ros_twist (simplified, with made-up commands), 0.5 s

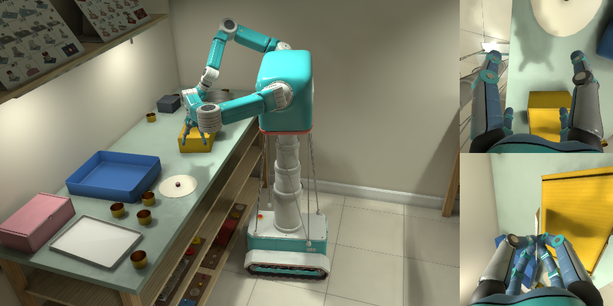R 508 -33 204, 57 2 -82, -61 69 -40, 1, tips 0 -7 121, 7 0 121, 0 7 121, -7 0 121. L 421 238 168, 0 0 -100, 67 74 0, 126, tips 0 73 124, 73 0 123, 0 -73 123, -72 0 123. Base. Camera -87 1840 1084, 18 -83 -52, -98 -17 -8

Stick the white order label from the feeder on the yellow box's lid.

right_twist: {linear: {x: -0.010, y: 0.021, z: -0.003}, angular: {x: -0.01, y: 0.00, z: 0.01}}
right_gripper: {position: 0.000}
right_thumb: {thumb_x: 0.000, thumb_y: 0.000, thumb_z: 0.000}
right_index: {index_x: 0.000, index_y: 0.000, index_z: 0.000}
right_middle: {middle_x: 0.000, middle_y: -0.002, middle_z: 0.000}
right_ring: {ring_x: 0.000, ring_y: 0.002, ring_z: 0.002}
left_twist: {linear: {x: 0.000, y: 0.000, z: 0.000}, angular: {x: 0.00, y: 0.00, z: 0.00}}
left_gripper: {position: 0.126}
left_thumb: {thumb_x: 0.000, thumb_y: 0.000, thumb_z: 0.000}
left_index: {index_x: 0.000, index_y: 0.000, index_z: 0.000}
left_middle: {middle_x: 0.000, middle_y: 0.000, middle_z: 0.000}
left_ring: {ring_x: 0.000, ring_y: 0.000, ring_z: 0.000}
cmd_vel: {linear: {x: 0.000, y: 0.000}, angular: {z: 0.000}}
